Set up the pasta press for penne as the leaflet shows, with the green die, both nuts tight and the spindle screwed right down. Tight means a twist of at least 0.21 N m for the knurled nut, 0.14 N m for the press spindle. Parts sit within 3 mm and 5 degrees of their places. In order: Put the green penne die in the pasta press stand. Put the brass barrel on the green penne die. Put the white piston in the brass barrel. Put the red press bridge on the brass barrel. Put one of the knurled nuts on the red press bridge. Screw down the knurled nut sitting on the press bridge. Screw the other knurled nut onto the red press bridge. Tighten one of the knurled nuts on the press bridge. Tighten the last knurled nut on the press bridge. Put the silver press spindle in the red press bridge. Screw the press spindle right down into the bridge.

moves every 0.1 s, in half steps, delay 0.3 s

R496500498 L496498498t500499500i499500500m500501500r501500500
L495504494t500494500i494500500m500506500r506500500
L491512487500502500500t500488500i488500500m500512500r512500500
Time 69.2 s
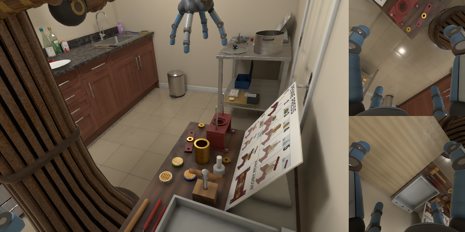C533 R435555257500600500543500590195t500390679i609500679m500609679r391500679e460486358 L520547461500600500457500410195t500610679i610500679m500390679r390500679e465480550

L486526472500504500500t500489500i488500500m500512500r512500500
L480540459501506499500t500491500i489500500m500511500r511500500
L475554448501506499500t500494500i489500500m500511500r511500500
L469564439499506499500t500495500i489500500m500511500r511500500
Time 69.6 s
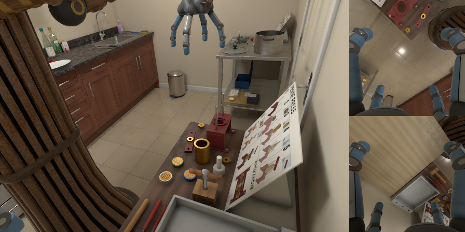C533 R435555257500600500543500590195t500390679i609500679m500609679r391500679e460486358 L519549459500600500456500410181t500601679i601500679m500399679r399500679e465480549

L470568436499506499500t500495500i489500500m500511500r511500500
L468568435500506500500t500493500i489500500m500511500r511500500
L468568435500506500500t500492500i489500500m500511500r511500500
L468568435499506499500t500491500i488500500m500512500r512500500
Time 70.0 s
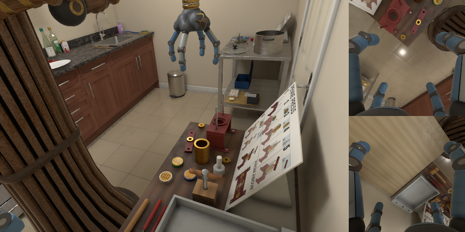C533 R435555257500600500543500590195t500390679i609500679m500609679r391500679e460486358 L514562447500600500452500412159t500592679i587500679m500413679r413500679e473485544

L468570435497506500500t500491500i488500500m500512500r512500500
L468568435497506500500t500491500i488500500m500512500r512500500
L468568435499504499500t500491500i488500500m500512500r512500500
L468568435499504499500t500491500i488500500m500512500r512500500
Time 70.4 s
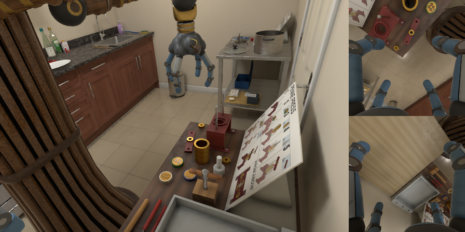C533 R435555257500600500543500590195t500390679i609500679m500609679r391500679e460486358 L509576435500600501449501414139t500583679i575500679m500424679r425500679e485493534

L468568435499506499500t500490500i488500500m500512500r512500500e540558434
L468568435499506499500t500488500i488500500m500512500r512500500
L468570435499506499500t500488500i487500500m500513500r513500500
L470570436499506499500t500488500i487500500m500513500r513500500
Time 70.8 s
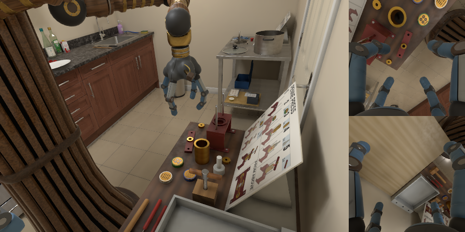C533 R435555257500600500543500590195t500390679i609500679m500609679r391500679e460486358 L502594418500600500445500416110t500571679i559500679m500441679r441500679e495503522

L471566437499506499500t500487500i493500500m500507500r507500500
L472560442500506500500t500487500i494500500m500506500r506500500
L476550452499506501500t500487500i496500500m500504500r504500500
L481538461497506500500t500497499i493500498m500507498r507500498
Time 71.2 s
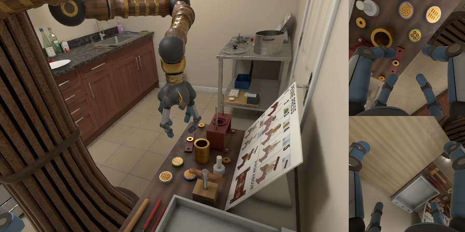C533 R435555257500600500543500590195t500390679i609500679m500609679r391500679e460486358 L496611404500600501442500419080t500555679i545500679m500455679r455500679e503515506

L486528475499506499500t500491496i484500494m500516494r516500494
L493516490499504499500t500497499i497500499m500503499r503500499e499520490
L496506498t500492498i494500498m500506498r506500498
Lt500503502i509500503m500491503r491500503
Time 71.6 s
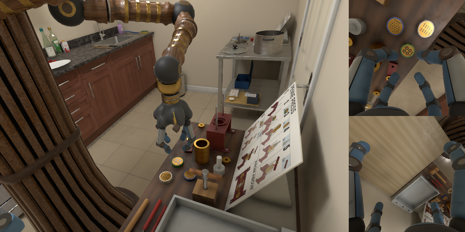C533 R435555257500600500543500590195t500390679i609500679m500609679r391500679e460486358 L492620394499600500438500421063t500543679i540500679m500460679r460500679e506524494

L497500500t500501501
Lt500502502
Lt500500501i503500501m500497501r497500501
hold
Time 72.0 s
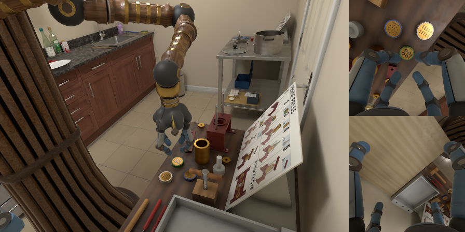C533 R435555257500600500543500590195t500390679i609500679m500609679r391500679e460485358 L491623393500600500437500422054t500539678i535500677m500465677r465500677e506526493

hold
L497496500
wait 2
L496500498
L496508498
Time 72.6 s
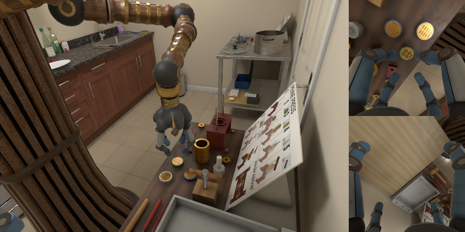C533 R435555257500600500543500590195t500390679i609500679m500609679r391500679e460485358 L491623393500600500437500422060t500540679i540500679m500460679r460500679e506526493

L497520500
L497534500
L497546500
L499550499
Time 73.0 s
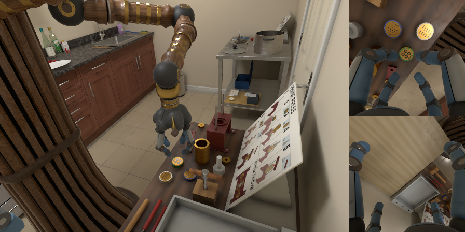C533 R435555257500600500543500590195t500390679i609500679m500609679r391500679e460485358 L491624393500600500437500422060t500540679i540500679m500460679r460500679e506527492

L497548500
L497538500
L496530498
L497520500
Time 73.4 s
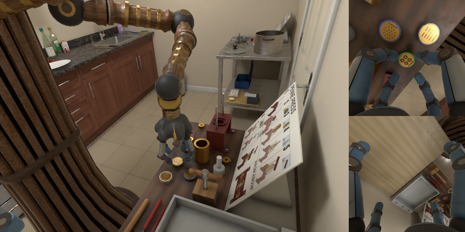C533 R435555257500600500543500590195t500390679i609500679m500609679r391500679e460485358 L491635393500600500437500422060t500540679i540500679m500460679r460500679e505532491

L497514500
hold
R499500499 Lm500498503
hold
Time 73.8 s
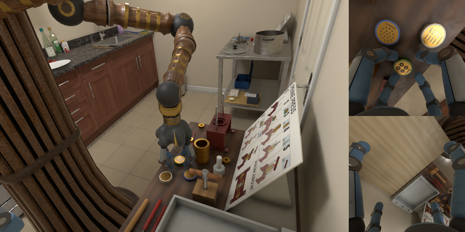C533 R435555258500600500543500590195t500390679i609500679m500609679r391500679e460485358 L491640393500600500437501422058t500540679i540500679m500461677r460500679e505535490

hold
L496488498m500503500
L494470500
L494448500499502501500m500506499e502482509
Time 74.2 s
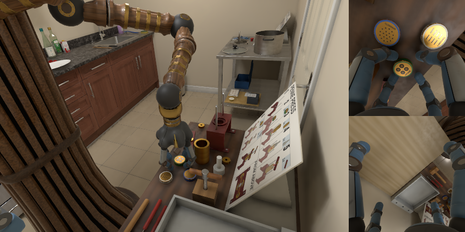C533 R435555257500600500543500590195t500390679i609500679m500609679r391500679e460486358 L491641393500600501437501422063t500540679i540500679m500457680r460500679e505536490

L496434498m500507498
L497436497m500507498
L497450497m500503499
Lm500499499
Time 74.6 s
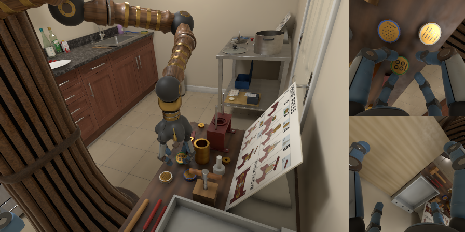C533 R435555258500600500543500590195t500390679i609500679m500609679r391500679e460485358 L491634393500600500436499423063t500540679i540500679m500457681r460500679e505533491

L499496499
hold
L497500500m500499500
hold
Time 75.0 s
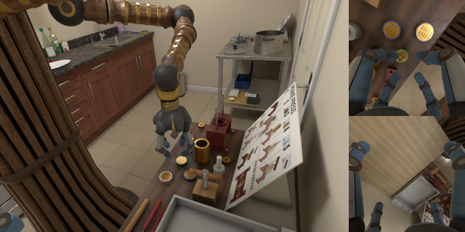C533 R435555257500600500543500590195t500390679i609500679m500609679r391500679e460486358 L490626393499600499436499423058t500540679i540500679m500462679r460500679e506528492

hold
L504508502
L510520502500502497500
L514530504
L515534505500500500500
